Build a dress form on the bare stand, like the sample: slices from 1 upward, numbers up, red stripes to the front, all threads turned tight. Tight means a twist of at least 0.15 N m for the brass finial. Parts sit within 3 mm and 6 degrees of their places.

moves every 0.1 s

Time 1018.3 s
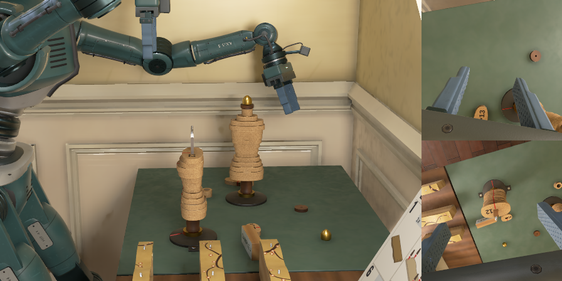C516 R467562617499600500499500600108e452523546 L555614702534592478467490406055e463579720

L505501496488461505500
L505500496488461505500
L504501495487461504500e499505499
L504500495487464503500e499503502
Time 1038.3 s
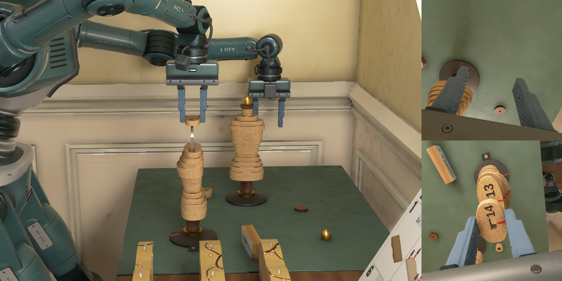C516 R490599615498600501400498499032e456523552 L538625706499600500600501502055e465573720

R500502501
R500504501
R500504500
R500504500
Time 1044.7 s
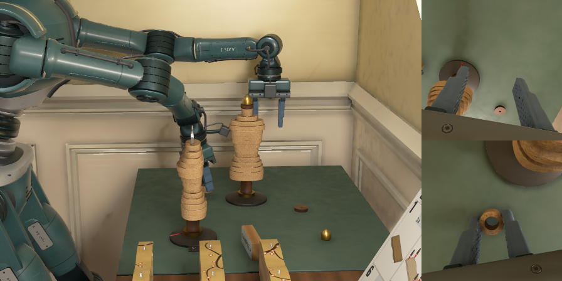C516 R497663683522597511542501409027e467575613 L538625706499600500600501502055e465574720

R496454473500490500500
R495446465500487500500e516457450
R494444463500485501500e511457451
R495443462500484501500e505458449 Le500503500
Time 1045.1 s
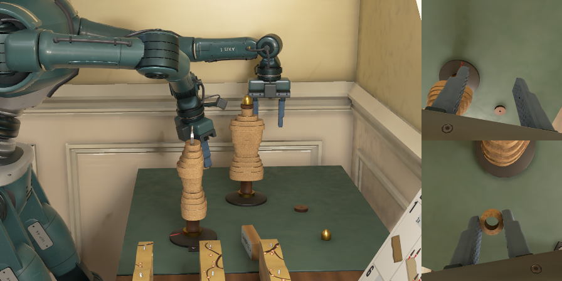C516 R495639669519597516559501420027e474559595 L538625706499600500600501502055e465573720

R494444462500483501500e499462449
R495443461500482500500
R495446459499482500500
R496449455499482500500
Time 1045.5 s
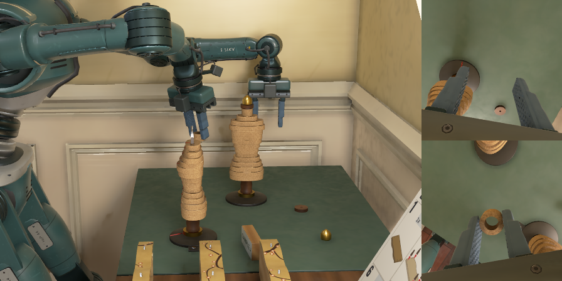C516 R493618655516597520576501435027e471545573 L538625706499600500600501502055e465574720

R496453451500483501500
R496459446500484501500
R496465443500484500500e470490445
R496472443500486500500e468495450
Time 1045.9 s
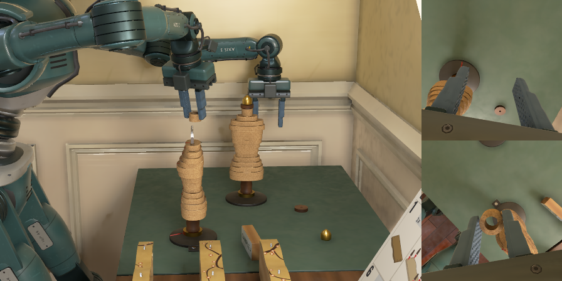C516 R491599630511596524590501457027e461539550 L538625706499600500600501502055e465574720

R497480446500489501500e468500456
R498493459499493501500
R499503475499496500500
R499507489
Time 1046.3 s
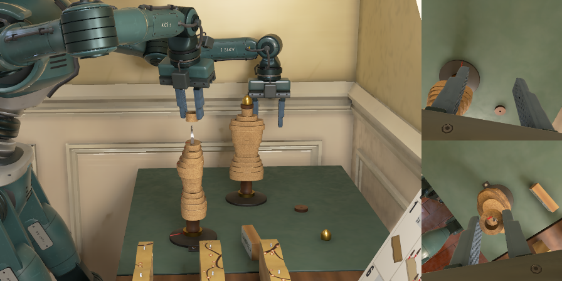C516 R490597616508596525594501465027e451540536 L538625706499600500600501502055e465574720

R500505496500499500500
hold
R500501500
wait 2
R500505500
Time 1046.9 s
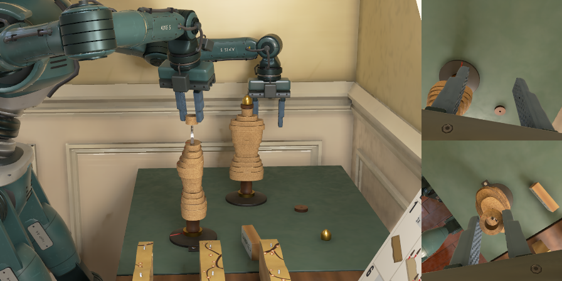C516 R490598615508596525594501466027e450541536 L538625706499600500600501502055e465574720

R500510500
R500514500
R500515500
R500516500
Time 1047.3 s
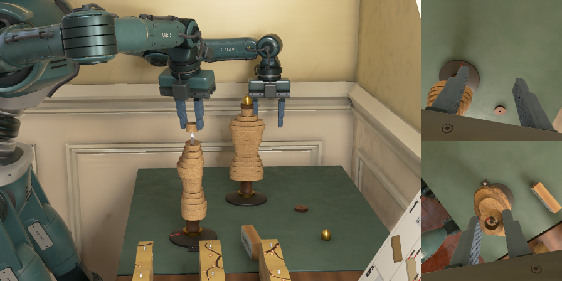C516 R490603615508596525594501466027e451543536 L538625706499600500600501502055e465574720

R500516501
R500513501
R500509500500500500517
R500505500
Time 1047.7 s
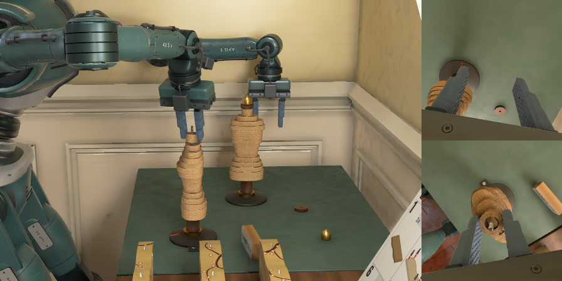C516 R490608616508596525594501466030e452545536 L538625706499600500600501502055e465574720

hold
hold
hold
hold
R499492498
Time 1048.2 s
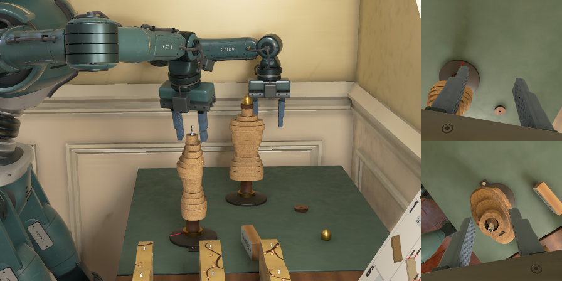C516 R490609616508596525594501465044e452546536 L538625706499600500600501502055e465574720

R500484499499500501500
R506481510498500501500e509486513
R514485523497500501500
R523501532494500502500
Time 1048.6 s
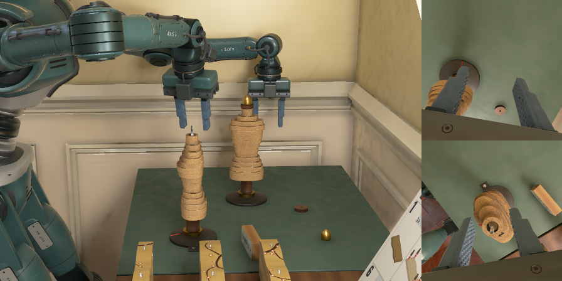C516 R492602619507597523594501466044e455541541 L538625706500600500600500502055e465574720

R529519533491500503500
R532533530490500504500
R532539525490500503500
R532540521491500502500e521518552
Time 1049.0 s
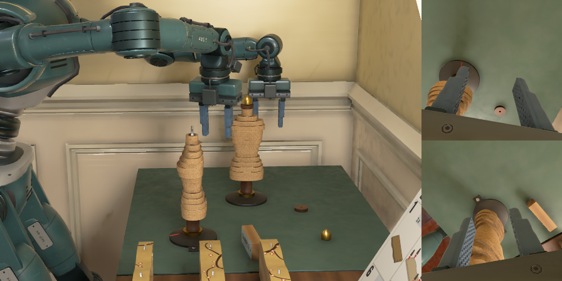C516 R505613632501600510594502465044e468545562 L538625706499600500600501502055e465574720

R532537520492500502500e516518552
R526527517494500501500
R518517512
R510508506499500500500
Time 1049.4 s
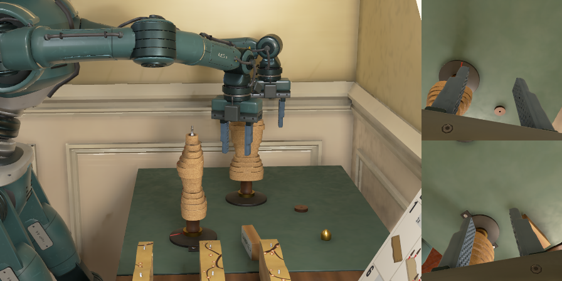C516 R515625639498600501594502465044e473551580 L538625706499600500600501502055e465574720

hold
hold
hold
hold
hold
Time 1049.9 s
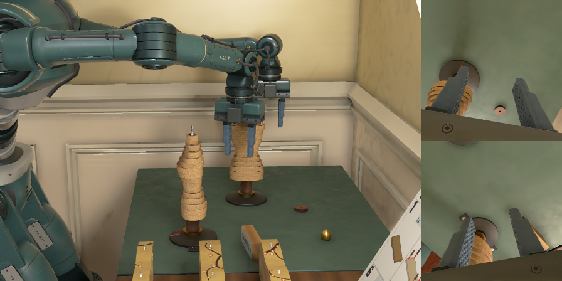C516 R516625639498600501594502465044e473552581 L538625706499600500600501502055e465574720

B505500500
B517500500
B533500500
B544500500
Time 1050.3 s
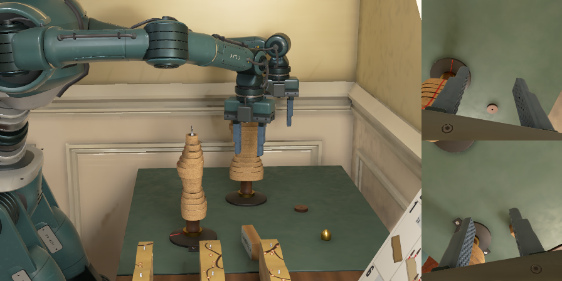C516 R525625640499600501594502465044e480552581 L547625706500600500600500502055e471574720

B545500500
B535500501
B518500501
R497498500
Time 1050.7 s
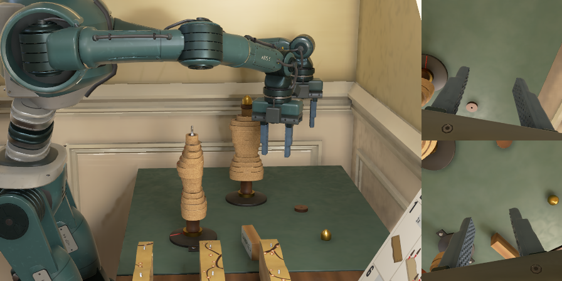C516 R538626641498600501594502465044e495552582 L560626707499600500600501502055e486574721

hold
hold
hold
hold
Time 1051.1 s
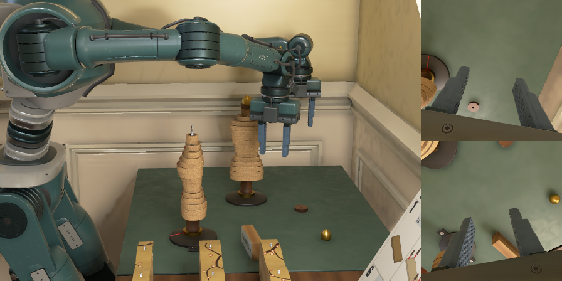C516 R537626641498600501594502466044e494552582 L559625707499600500600501502055e485574721

hold
R511501510505505498506
R523506520511511495500
R528521525516514492500
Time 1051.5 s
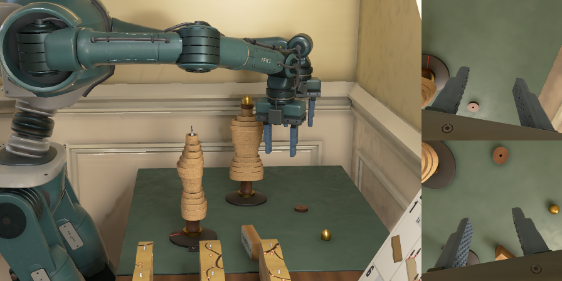C516 R543627646503599511590502456050e494554584 L559625707499600500600501502055e485574721

R527537524517516491500
R524547523517516490500e498532505
R522550521517515489500
R520551519516513488500
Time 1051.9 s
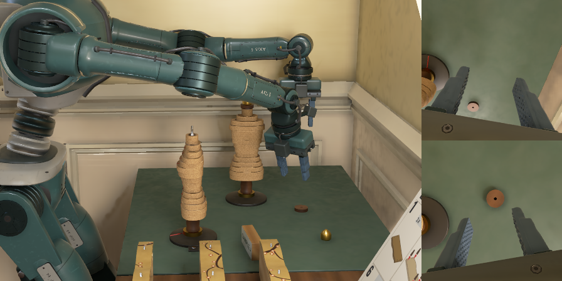C516 R553647654522593530578502438050e494567586 L559625707499600500600501502055e485574721

R518550517514511489500
R513540513510507491500
R508527507506503494500
R504513503
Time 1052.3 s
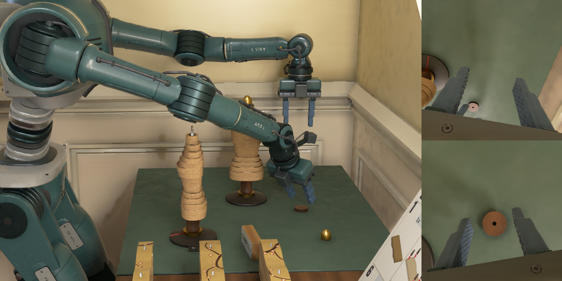C516 R558661658534586539573502431050e490581590 L559625707499600500600501502055e485574721

R501505501501500498500
R500500501501500499500
hold
hold
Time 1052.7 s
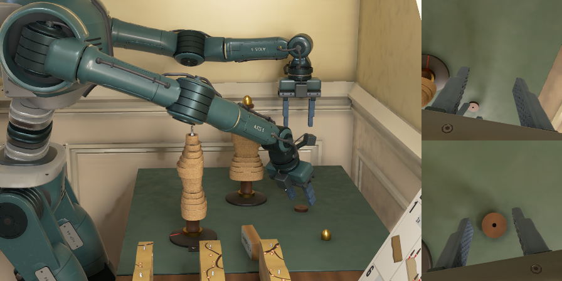C516 R558662659535585539573502431050e490582591 L559625707499600500600501502055e485574721

R500506499
R500510500
R500511500
R500508501
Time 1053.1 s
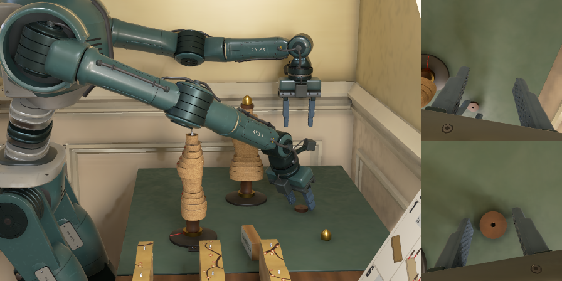C516 R558665658535585539573502431050e489584592 L559625707499600500600501502055e485574721

R501505500
hold
hold
R500500500500500500480
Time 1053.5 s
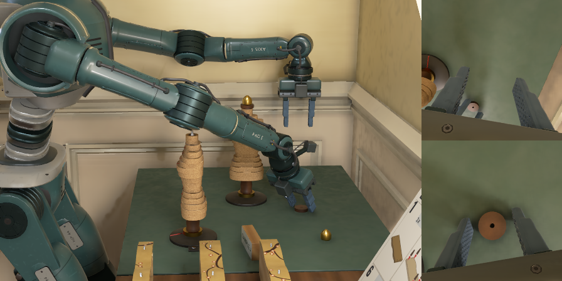C516 R558666658535585539573502431050e489585593 L559625707499600500600501502055e485574721

hold
hold
hold
hold
hold
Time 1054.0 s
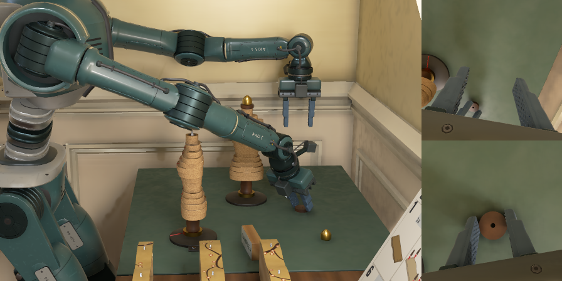C516 R558666658535585539573502431033e489585593 L559625707499600500600501502055e485574721

R499492499500499500500e504491496
R496482498500497500500
R486468491500492500500
R472459484500486500500
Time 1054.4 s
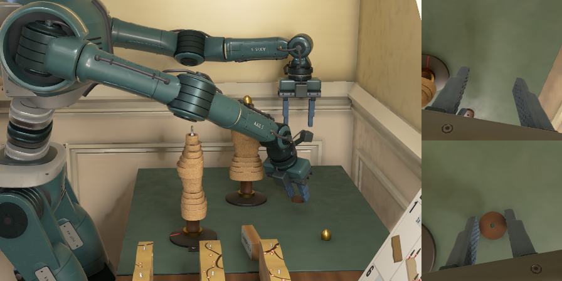C516 R554657656532585542578501437033e491579586 L559625707499600500600501502055e485574721

R464452477500481500500
R460450476500479500500e495467444
R458450476500477501500e491470450
R456451476500475501500
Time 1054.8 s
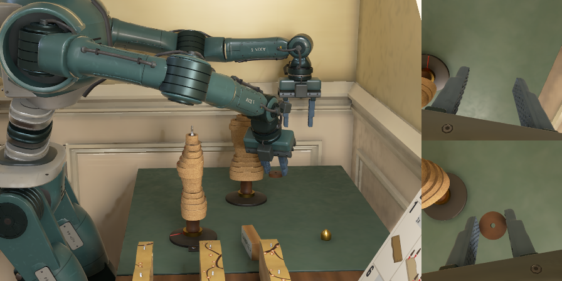C516 R538636647519585550593501463033e489566563 L559625707499600500600501502055e485574721

R455450476500474501500
R454451476500474500500
R453453475500474500500
R452454474500474501500e479483467
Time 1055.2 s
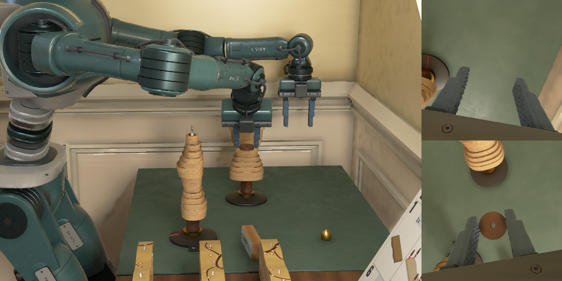C516 R518616637500585553600500499033e481558546 L559625707499600500600501502055e485574721

R451455473500474501500e477483470
R451458472500475501500e476486472
R452463472500478501500e476488475
R456470473500481501500
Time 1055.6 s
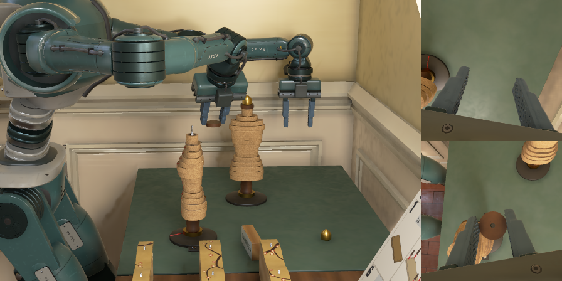C516 R498600626483584551595500531033e471552535 L559625707499600500600501502055e485574721

R468480479500486500500
R480490485500491500500
R491496493500495501500
hold
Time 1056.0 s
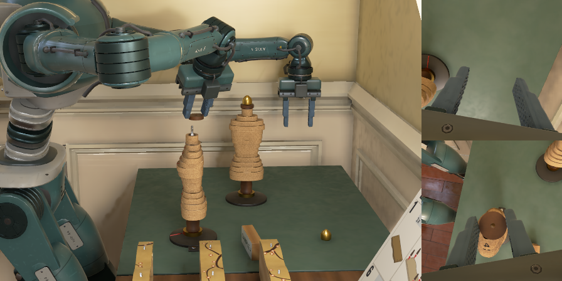C516 R491596620477584549591500542033e465551530 L559625707499600500600501502055e485574721

R500500500
hold
R499501499
R497502495
R495503490
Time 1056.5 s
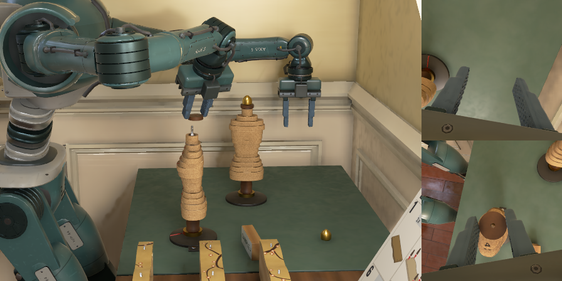C516 R491596620477584549591501542033e465551529 L559625707499600500600501502055e485574721

R495505489
R496506492
hold
hold
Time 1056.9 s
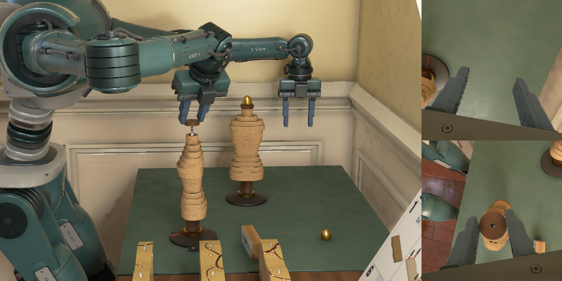C516 R489598616477584549591501542033e461552527 L559625707499600500600501502055e485574721

R500500500
hold
R500501500
R500502500
R500504500
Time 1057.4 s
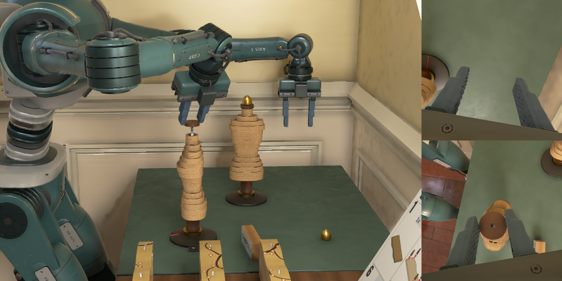C516 R489598616477584549591501542033e461553527 L559625707499600500600501502055e485574721

R500505500
R500505500
hold
hold
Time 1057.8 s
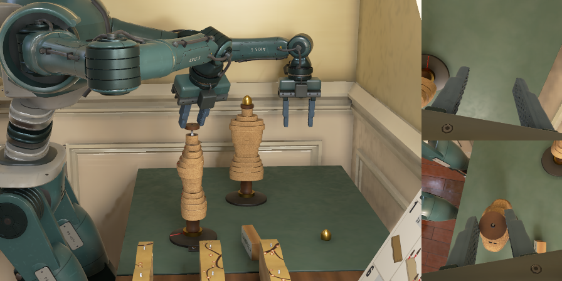C516 R489600616477584549591501542033e461553527 L559625707499600500600501502055e485574721

hold
R500504500
R500508500
R500508500
R500506500500500500517
